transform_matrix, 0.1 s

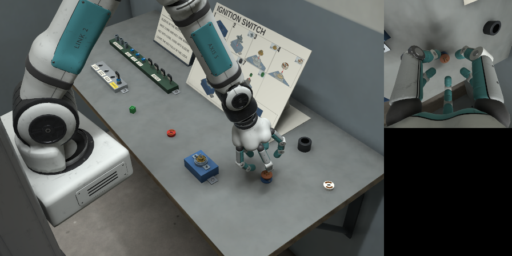R 497 -200 82, 30 -14 -94, 13 -97 18, 58, tips 0 -37 147, 35 -11 147, 22 30 147, -22 30 147, -35 -11 147. Base. Camera -159 -692 891, 49 58 -65, 72 -69 -6
matrix: 0.945 0.131 0.300 0.497 0.179 -0.974 -0.139 -0.200 0.274 0.185 -0.944 0.082; gripper: 0.058; thumb: 0.000 -0.037 0.147; index: 0.035 -0.011 0.147; middle: 0.022 0.030 0.147; ring: -0.022 0.030 0.147; little: -0.035 -0.011 0.147
base: 0.000 0.000 0.000

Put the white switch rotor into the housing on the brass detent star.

matrix: 0.939 0.236 0.250 0.526 0.275 -0.952 -0.134 -0.249 0.207 0.195 -0.959 0.076; gripper: 0.059; index: 0.036 -0.011 0.147; little: -0.036 -0.012 0.147
